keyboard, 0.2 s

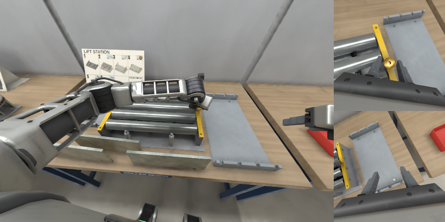R 406 271 204, 15 83 53, 96 0 -27, 60. L 158 376 404, 33 81 49, 83 0 -56, 42. Base. Head 11 46. Camera 502, 0 72 70, 100 0 0

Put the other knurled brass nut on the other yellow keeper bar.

L> a30 r26 q3 z6
